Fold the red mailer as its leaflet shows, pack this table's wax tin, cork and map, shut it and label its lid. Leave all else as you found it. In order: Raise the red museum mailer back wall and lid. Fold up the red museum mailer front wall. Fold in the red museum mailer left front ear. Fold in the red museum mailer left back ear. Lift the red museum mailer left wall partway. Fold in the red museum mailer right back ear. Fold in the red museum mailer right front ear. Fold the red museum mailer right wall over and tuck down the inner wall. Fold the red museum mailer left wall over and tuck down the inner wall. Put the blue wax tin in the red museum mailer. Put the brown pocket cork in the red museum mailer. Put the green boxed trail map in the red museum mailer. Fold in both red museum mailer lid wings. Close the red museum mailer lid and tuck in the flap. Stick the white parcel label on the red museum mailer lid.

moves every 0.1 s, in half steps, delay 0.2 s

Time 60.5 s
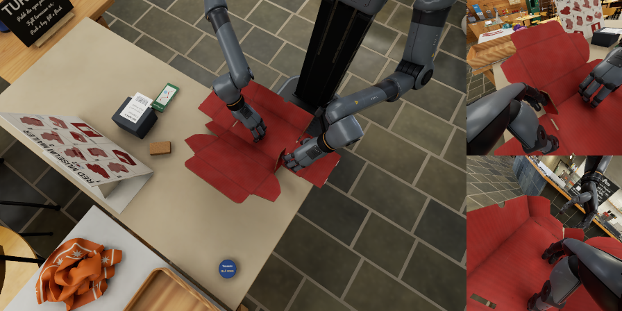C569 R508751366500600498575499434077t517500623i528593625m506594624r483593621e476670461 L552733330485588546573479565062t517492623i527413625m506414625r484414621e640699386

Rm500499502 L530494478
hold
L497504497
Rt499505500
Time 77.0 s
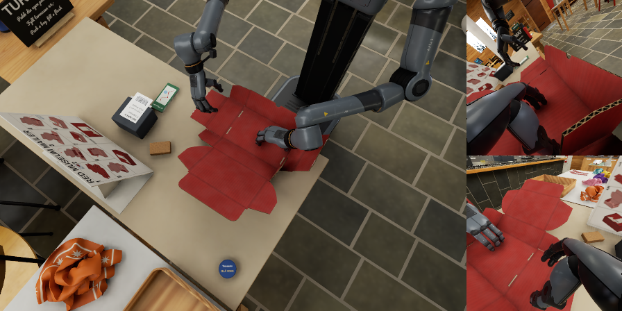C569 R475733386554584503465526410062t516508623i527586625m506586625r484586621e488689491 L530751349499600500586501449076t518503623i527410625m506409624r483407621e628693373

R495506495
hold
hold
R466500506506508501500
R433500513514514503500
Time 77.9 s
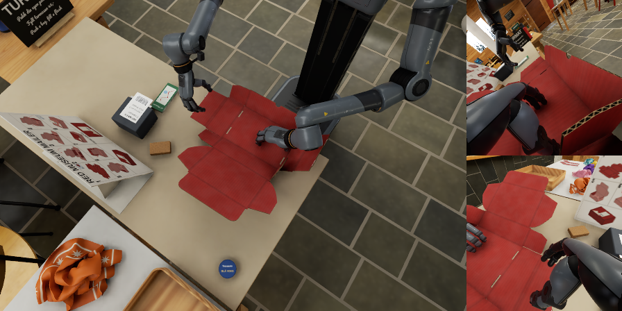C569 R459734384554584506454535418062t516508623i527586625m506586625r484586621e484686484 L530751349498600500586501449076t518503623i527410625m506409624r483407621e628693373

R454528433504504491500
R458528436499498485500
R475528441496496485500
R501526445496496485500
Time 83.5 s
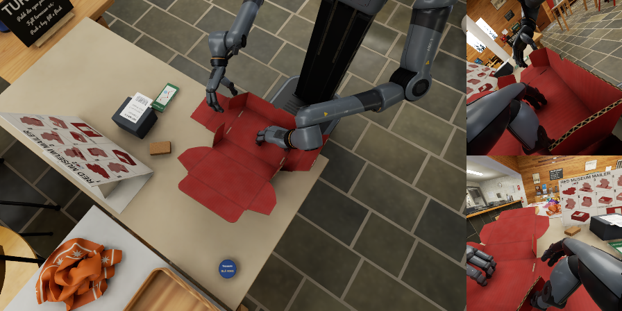C569 R487738383550571450429499429063t515507624i527587625m506586625r484586621e521703506 L530751349499600500586501449077t517503623i528410625m506409624r483407621e628693373

R547510468504488501500
R554516474513488513500
R555518478523488526500
R550520489524488530500
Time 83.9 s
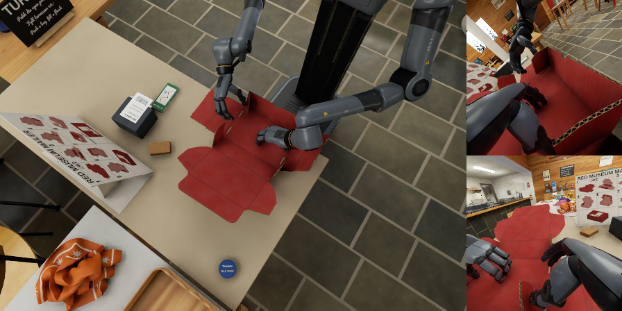C569 R497739378551575457435500424061t518509624i527587625m506586625r484586621e521705501 L530751349499600500586501449077t517503623i528410625m506409624r483407621e628693373

R540520497520490527500t500499500
R524516502514494518500
R504506501506498508500t500498499
R459478500
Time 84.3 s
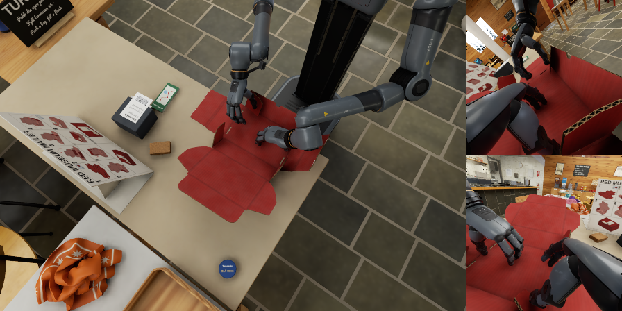C569 R505743377537589472441500419061t518509624i527587625m506586625r484586621e525706497 L530751349499600500586501449077t517502623i528410625m506409624r483407621e628693373

R417454503502500499500t499498500
R406464514512504486500
R414488525519508474500
R421502530522508468500
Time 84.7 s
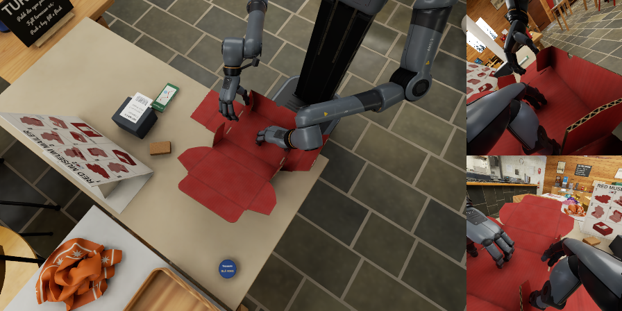C569 R492737379540588475440505420063t517507623i527587625m506586625r484586621e515704496 L530751349499600499586501449077t517502623i528410625m506409624r483407621e628693373

R427502528522508470500
R453500517512506482500
Rt500501500
R498504500502500499500
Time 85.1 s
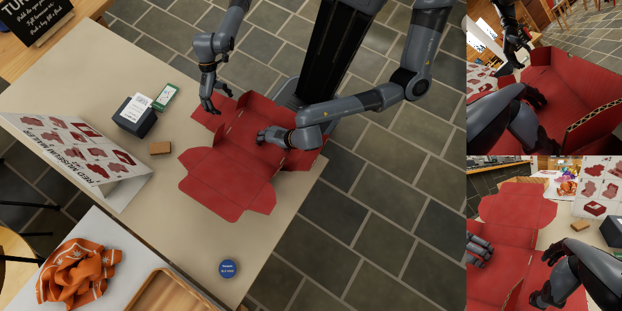C569 R479736386555582484439527426063t517507624i527587625m506586625r484586621e506701493 L530751349499600500586501449077t517503623i528410625m506409624r483407621e628693373

hold
hold
R490488491497484505500t500502500i500497500m500497500r500497500 L503518503
R484472488492466508500t500508500i499491500m500492500r501492500 L505514503
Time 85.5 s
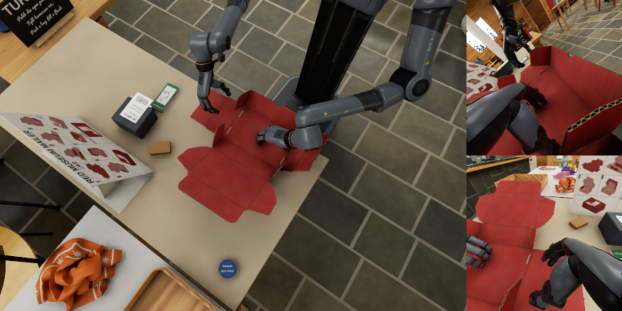C569 R479736386556581485439528426063t517507624i527587625m506586625r484586621e506701493 L530751349499600500586501449077t517503623i528410625m506409624r483407621e628693373

R482464488489450512500t500512500i499488500m500488500r501488500 L510512511501504496500
R484466488486440515500t500511500i499490500m500490500r501490500 L515512516500506498500
R487464487486436517500i500497500m500498500r500495500e455470466 L520512521500506498500
R490464483486436515500t500499500i500499500m500499500 L522512522
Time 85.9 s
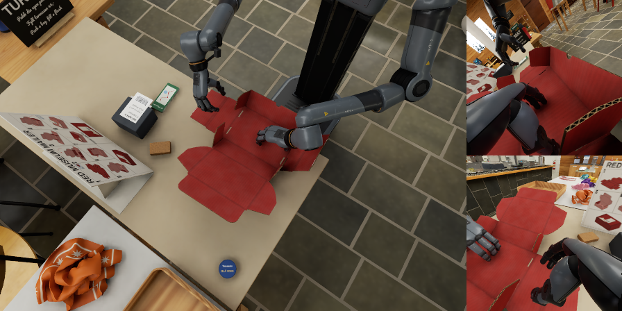C569 R476730384551586497466517407042t517517624i526575625m506576625r485575621e496696490 L531751350499600499585501447076t515501623i528408625m506408624r483407621e629693373

R498468475484434515500t500499500i500499500r500499500 L520512519501504496500
R504476468484434517500t500510498i499493499m500495499 L519514517503506497500
R508482465486436517500t500502500i500498500m500498500 L512518511
R513488464486436515500t500507499i500497500m500498500 L507524504
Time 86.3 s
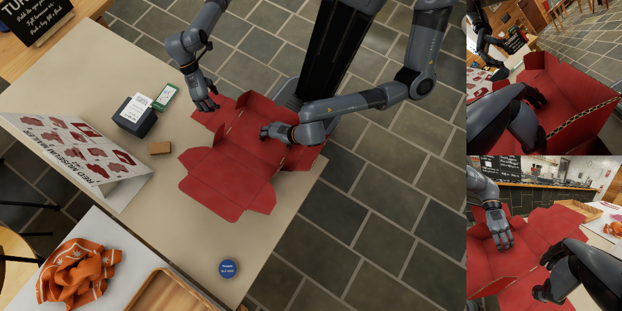C569 R474723380539592509513504401037t517520624i526573625m506574624r485573621e488689479 L534751354499600499583501445076t514500623i528408625m506407624r483407621e632694374

R517494463486434515500t500496501i500502501m500501501
R520498462486434517500i500502500 L508524502
R520500460486436517500
R520502462486440515500
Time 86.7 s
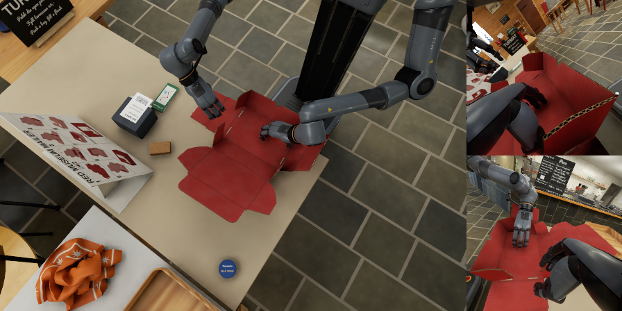C569 R477721372521597514558499418034t517522624i526572625m506573625r485573621e484682465 L534751354499600499583501444076t514500623i528408625m506407624r483407621e632694374

R519502463489458510500
R517500465495478505500
R510500478499490504500
hold
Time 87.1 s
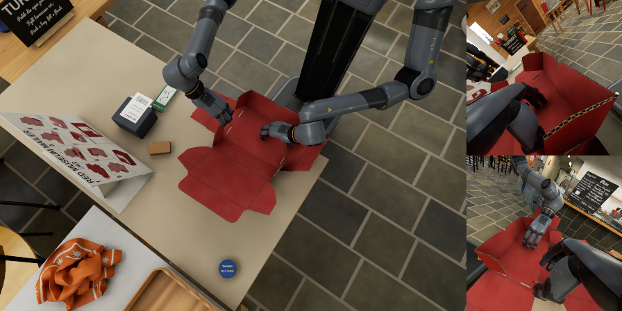C569 R481721365509599511581499441036t517520624i526573624m506573625r485573621e485677453 L534751354499600499583501444076t514500623i528408625m506407624r483407621e632694374

R499504498
hold
R496504493t500504499i500498500m500496499r500497500
R488512474t500503499i500499500m500498499r500496500
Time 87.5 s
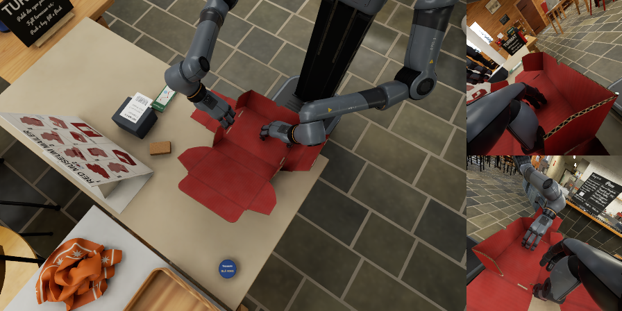C569 R482721364507599511582500442036t517520624i526573624m506573625r485573621e485677452 L534751354499600499583501444076t514500623i528408625m506407624r483407621e632694374

R480524456500496498500t500508499i500497500m500497499
R479540460t500502500i500497500m500498500
R488554474500496500500t500503500m500499500
R495562488500496502500t500498500m500499500
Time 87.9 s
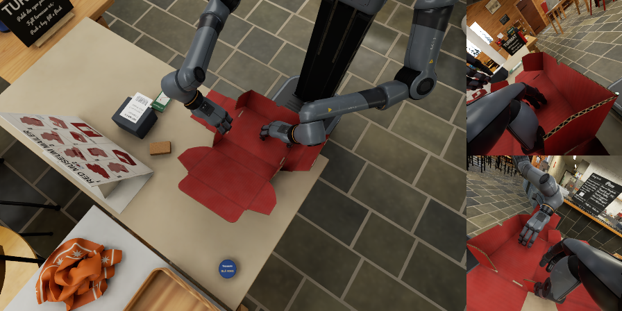C569 R478726357508599512583500444028t517526623i526570624m506570624r485569621e487672442 L534751354499600499583501444076t514500623i528408625m506407624r483407621e632694374

R497560495500496502500t500502500i500499500r500495500
R499540498t500507499i500496499m500498500
Rt500503500i500496500m500496500
Rt500502500i500496500m500496500r500495500
